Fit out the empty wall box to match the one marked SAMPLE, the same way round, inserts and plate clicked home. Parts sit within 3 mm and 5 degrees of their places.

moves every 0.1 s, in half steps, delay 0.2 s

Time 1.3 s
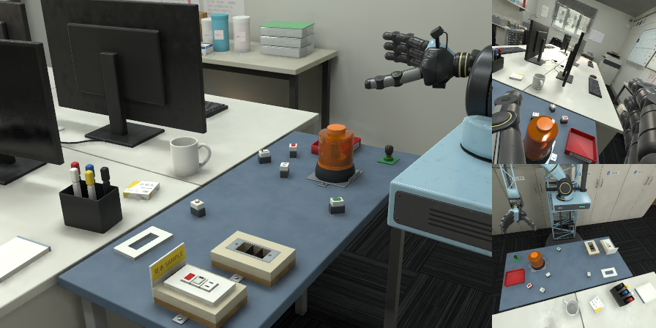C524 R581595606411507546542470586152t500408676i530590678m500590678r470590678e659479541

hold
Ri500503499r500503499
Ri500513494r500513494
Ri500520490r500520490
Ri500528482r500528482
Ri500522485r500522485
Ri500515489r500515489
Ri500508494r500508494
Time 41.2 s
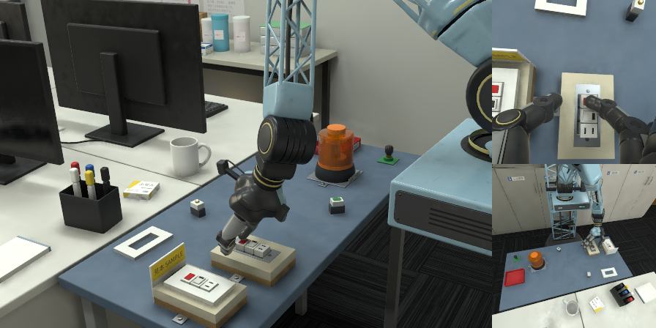C524 R488657500465589530557495582033t500470676i530624658m500526676r470624658e530494534

hold
R499514499m500503505
R499508499m500504505
R497498500494498500500t500497500m500507505e515500516
R493482505494488500500t500493500m500511503
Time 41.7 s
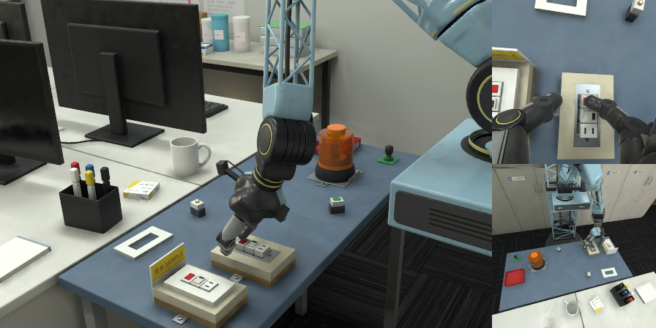C524 R488656500465589530557494582034t500470676i530624657m500527677r470624658e530493533

R484468512496474499500t500490500m500516502r500501499
R470474521494448495500t500488500m500513499
R456490527494426489500t500488500m500509498
R452502532495422487500t500488500m500508498
R457504526498428490500t500487500m500508498
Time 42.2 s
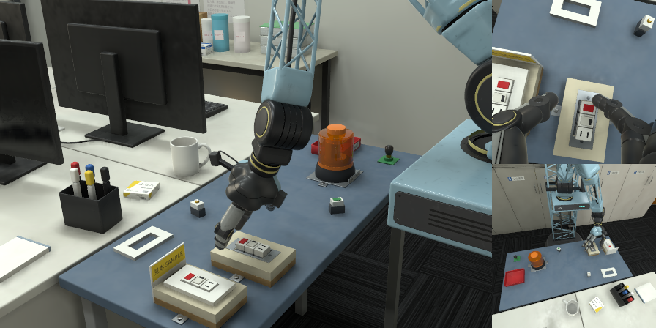C524 R483652502462591517532495595059t500460676i530624657m500543680r470625657e541485534

R460504523498434490500t500487500m500510499
R461504522500442492500t500487500m500511499
R464502516501448493500t500487500m500512500
R468502514503454494500t500487500m500512500
R470502515503454494500t500487500m500512500
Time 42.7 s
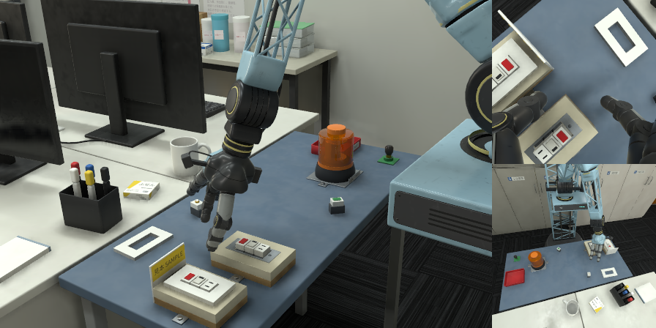C524 R473653508467594495476497597086t500445676i530624657m500554678r470625657e540481526

R464504519504444493500t500487500m500512500
R450506525508424491500t500487500m500512500
R439508531512408490500
R438510532515402489500
R436510531517402494500
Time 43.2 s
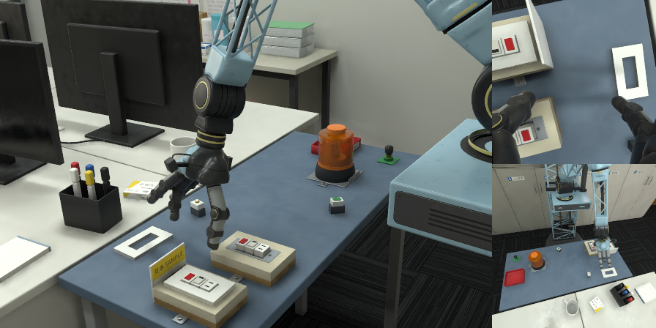C524 R462654513481597483424497565125t500425676i530624657m500574679r470625657e526486511

R438508530517402496500
R438508530517402499500
R438508530517404502500
R439508528514406505500
R442508525515408508500
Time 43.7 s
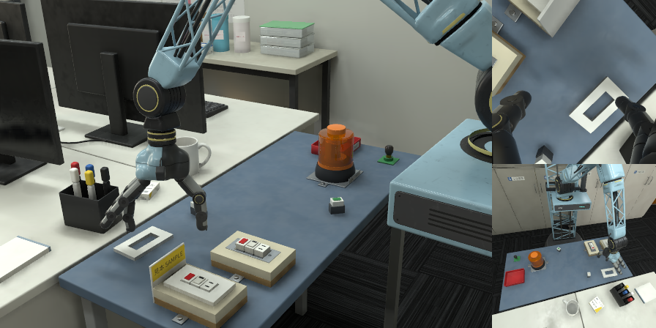C524 R446657521500599489403498478132t500421676i530624657m500576678r470625657e514498511

R453508522512422508500
R471504514507450507500
R485500508504476504500
R494500503501492501500
hold
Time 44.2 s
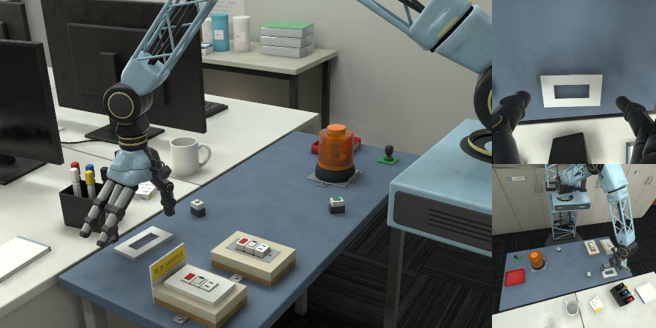C524 R434659527500600498437498422132t500421676i530624657m500576678r470625657e511504515

hold
hold
R500508500
R501522501
R503542503
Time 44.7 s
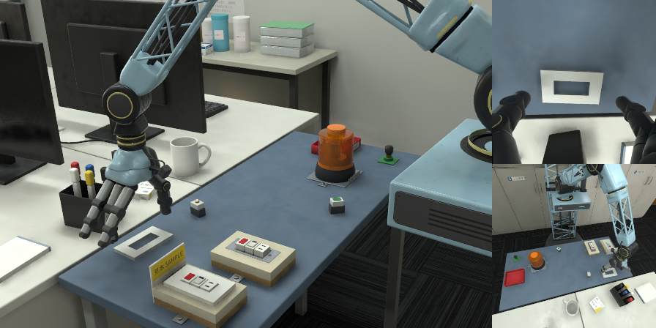C524 R433659527500600498439498421132t500421676i530624657m500576678r470625657e511504515

R503552503501500501500
R501546501
R501530501
R500512503
hold
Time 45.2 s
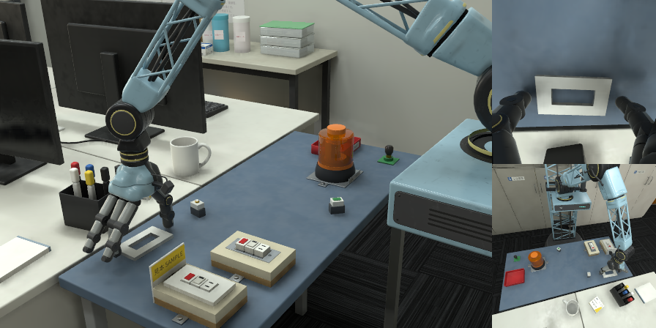C524 R434669527499600498439498421132t500421676i530624657m500576678r470625657e507511516

hold
hold
Rt500505500m500498500
Rt500508500m500494500
Rt500512500m500491500
Rt500506501m500499500
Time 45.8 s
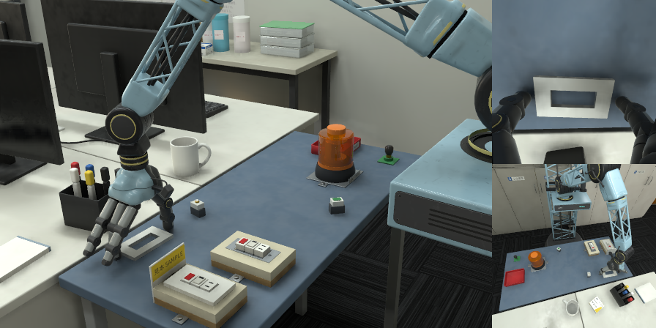C524 R434670527500600499439499421132t500421676i530624657m500576678r470625657e507511515

R500504497i500497502m500496501r500497503
Rt500506501i500493506m500492501r500493506
Rt500507501i500493506m500490501r500493506
Ri500492506r500493506
R501504499t500508501i500492506m500492501r500492506
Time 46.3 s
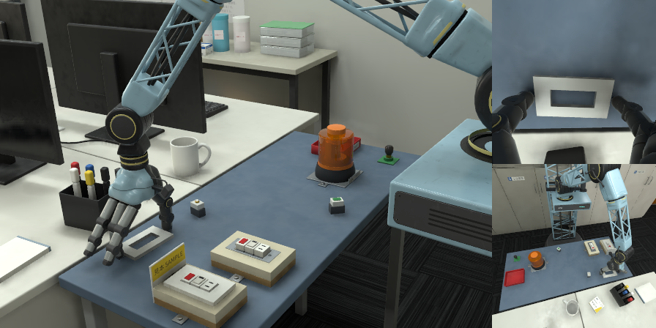C524 R434670527500600500439500421119t500426676i530620660m500568679r470621660e507511515

R500500497t500508501i500492506r500492506
R501496499i500492505m500492500r500492506
R500492500t500508501i500492505m500492500r500492505
R500482500i500492505m500491500
R500472500t500508500i500492505m500490500r500497502
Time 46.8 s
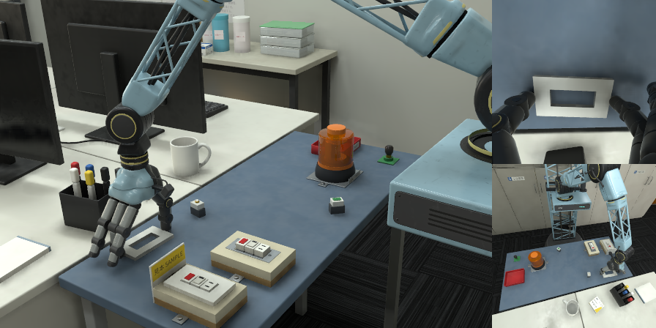C524 R434669527499600499439499421115t500428676i530608669m500566679r470611668e507510516

R501452501i500492504r500496502
R501426501
R501410499
R501404499i500497501m500489501r500497501
R508414497499494499500i500497501r500496502
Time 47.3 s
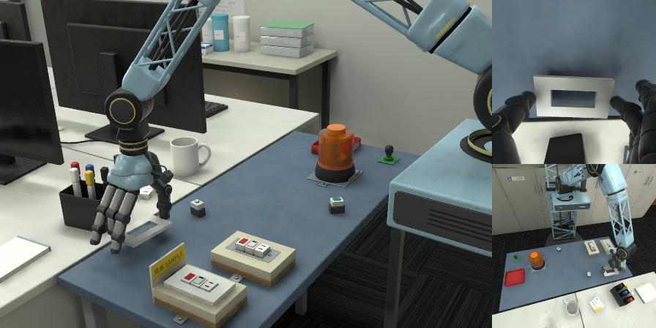C524 R434657527499600499439498421114t500429676i530597675m500567678r470602673e514501515

R520432493499484499500
R542462484500468500500r500496502
R570494471501448499500
R589514465501434499500
R596522463499430499500
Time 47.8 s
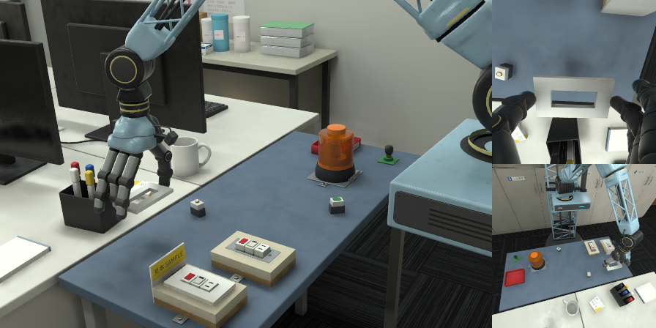C524 R440640525499600498453498412115t500429675i530595676m500567678r470598675e524489515

R596524463499428499500r500498500
R595522462499428499500
R596522460500428500500
R597522462500428500500e529480504
R597522462500428497500
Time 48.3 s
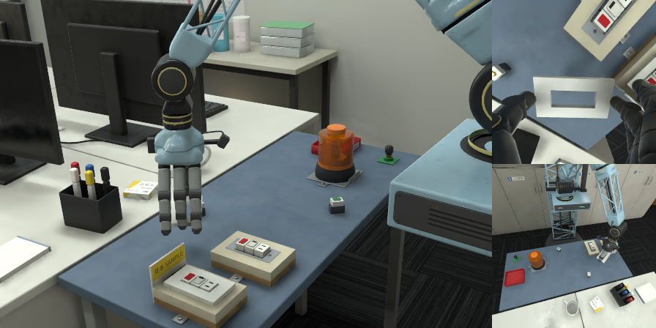C524 R465646515500600498517498401115t500429675i530595676m500567678r470595676e534482519

R595522462500428497500
R589524465499434499500
R581524468499442499500
R558522478500456497500
R531516487500476497500
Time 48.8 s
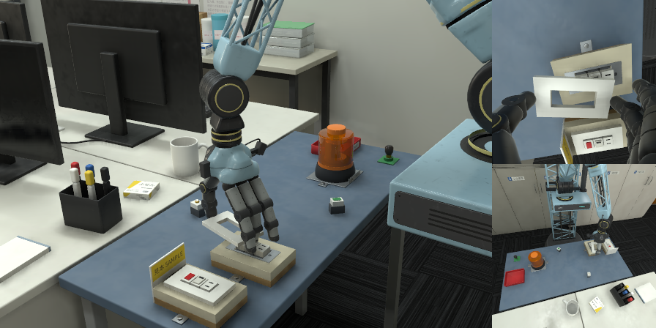C524 R488651506502600498569498428115t500429675i530595676m500567678r470595676e539479520

R511510497
R503504500500500500500
hold
hold
R500500500
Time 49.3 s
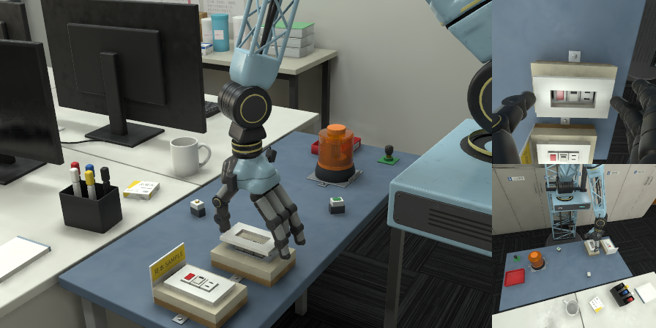C524 R496655503503600499583497444115t500429675i530595676m500567678r470595676e538479519

hold
R501502499
R500504497
R500506497
R500506500
R500508500
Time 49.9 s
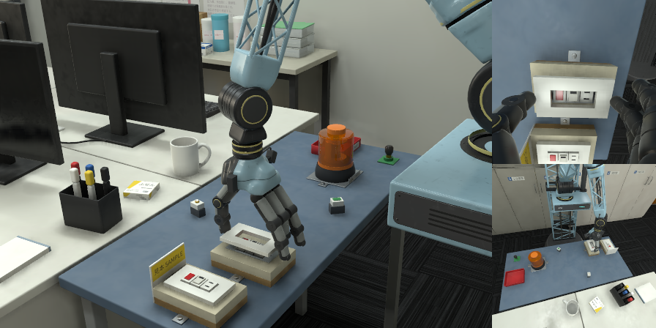C524 R496655503503600499583497444115t500429675i530595676m500567678r470595676e537479519

R500508500
R500510500
R500508500
R500506500
hold
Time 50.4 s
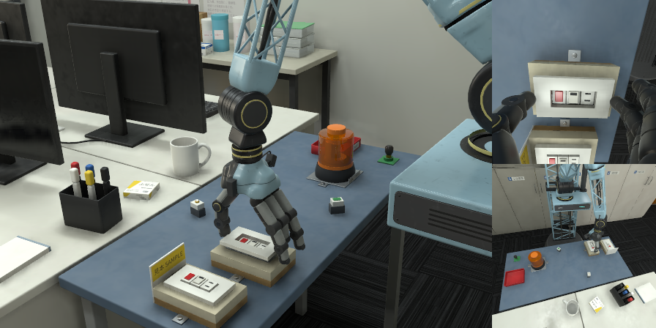C524 R496658503503600499583497444115t500429675i530595676m500567678r470595676e535481519

hold
hold
R500504500
R500506500t500505501m500492501
R499508501499500499500t500502500m500497500
R499506501t500499500m500501500
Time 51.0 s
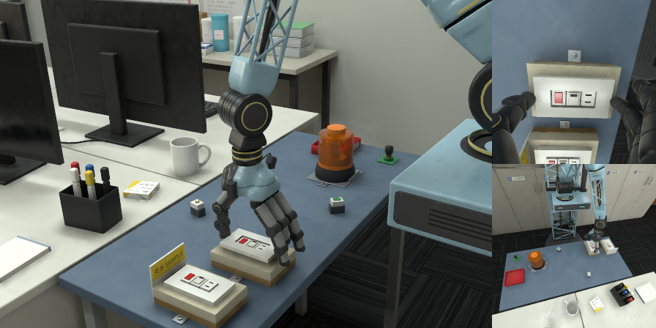C524 R496659503503600499583497444115t500429675i530595676m500567678r470595676e534481518

R501506501
R500502500t500499500m500501500
Rt500499500
R500498500t500496501i500502499m500503500r500502499
R501492501m500504500
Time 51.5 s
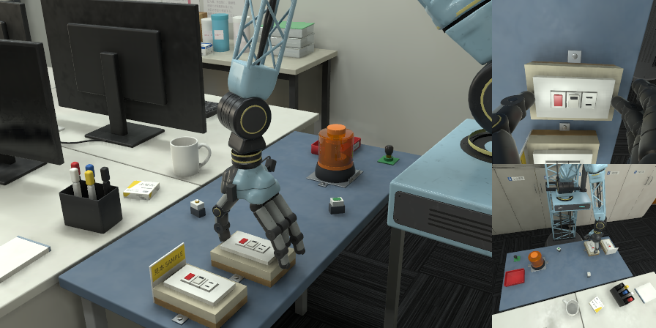C524 R496660503503600498583496444118t500428675i530595676m500569678r470595676e534483520

R501486501t500495500i500530481m500499500r500530481
R501482501t500501500m500493500
R503484500t500505500m500489500
R501490499t500506500m500488500
R500496500m500488500
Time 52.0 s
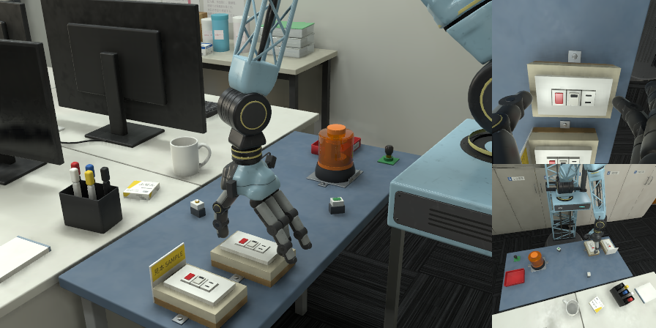C524 R496657503503600498583496444120t500424676i530620661m500567678r470620661e537480520

Rt500504500m500488500
Rt500506500m500488500
Rt500509500m500495500
Rt500511500m500495500
Rt500512500
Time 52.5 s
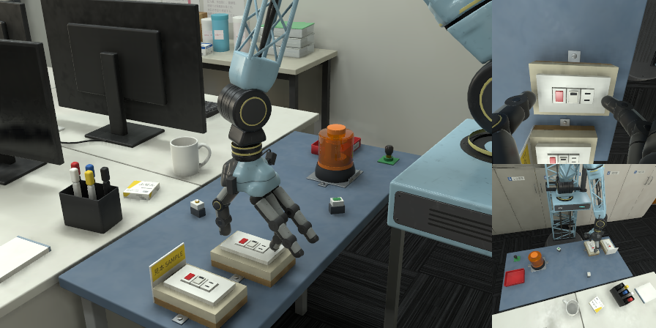C524 R496656503503600498583496444095t500431676i530624657m500550678r470625657e537480520

Rt500511500
Rt500511500
Rt500509500
R500504500t500500499i500499501m500495500r500499501
R500508500t500500499i500500499m500499500r500501500
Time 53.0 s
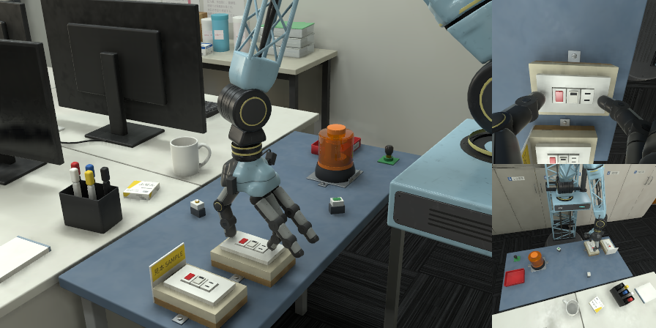C524 R496656503503600498583496444078t500446676i530624657m500547678r470625657e537480520

R500516500t500502500
R500520500i500500499m500498500r500499501
R500522500t500506500i500497503m500493499r500496503
R501524499t500507500i500495504m500490499r500492507
R501524499i500493506m500491499r500490508
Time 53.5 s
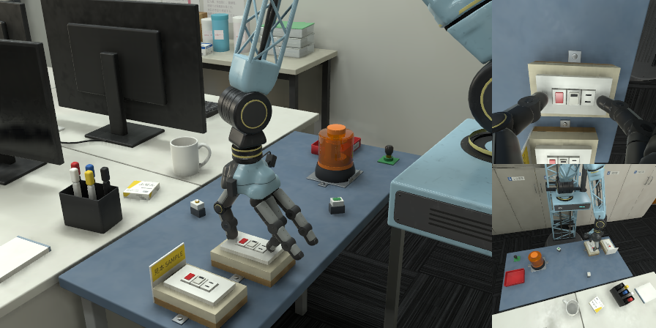C524 R496657503502600499582497444073t500449675i530624657m500546678r470624658e535481519

Ri500492506r500492506
Ri500492506r500493505
Ri500492505r500494504
Ri500492505r500494504
R501516499i500492505m500490500r500495503
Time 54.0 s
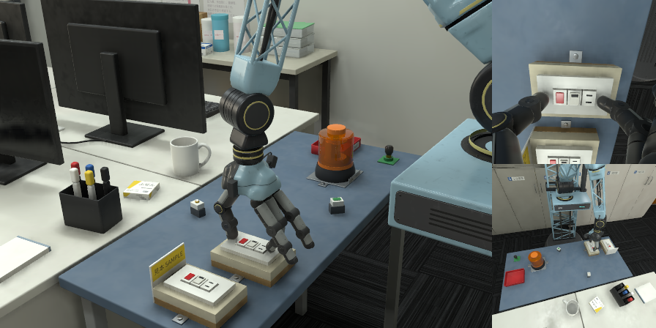C524 R496658503501600500583499444073t500449675i530615664m500546677r470612668e535480518

R503504500i500494504m500491500
R504478498t500499502i500501500m500501502r500503498
R507450498t500485502i500511493m500521502r500512491
R513424498t500474501i500514490m500532501r500517487
R521412495t500476499i500513490m500528499r500516488
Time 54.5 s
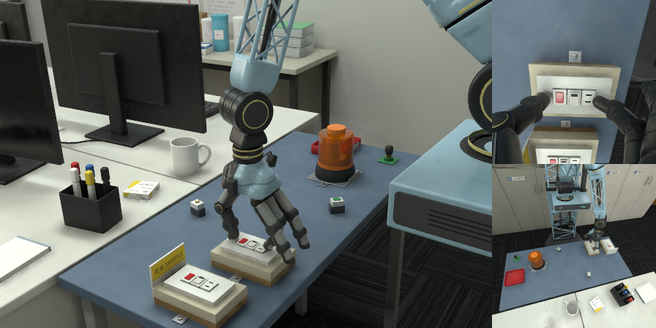C524 R496655503503600499583497444067t500451676i530607670m500541678r470607671e540478520

R529408492i500509493
R534412493i500507495
R524438495i500503498e564460475
R514466497i500502499m500501500e535478483
R504488498
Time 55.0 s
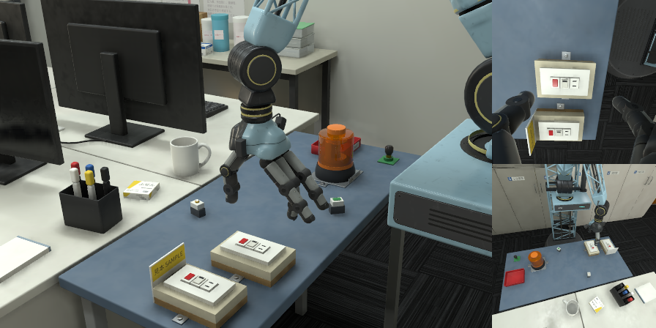C524 R502634502503600499583497444122t500426676i530623658m500572678r470624657e559466517

R501496501
hold
hold
hold
hold
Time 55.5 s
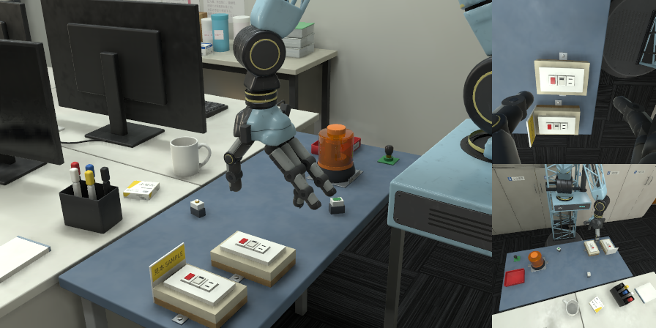C524 R503629501503600498583496444124t500425676i530625657m500573678r470625657e564463515

hold
hold
hold
hold
hold
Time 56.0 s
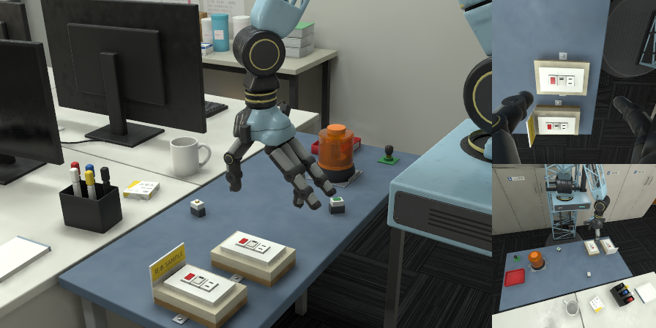C524 R503629501503600498582496444124t500425676i530625657m500573678r470625657e564463515

hold
hold
hold
hold
hold
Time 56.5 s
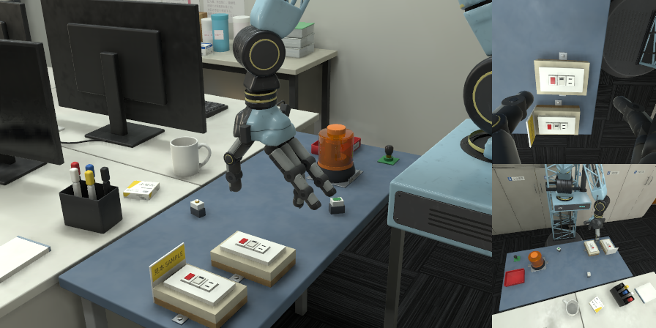C524 R503629501503600498582496444124t500425676i530625657m500573678r470625657e564463515

done
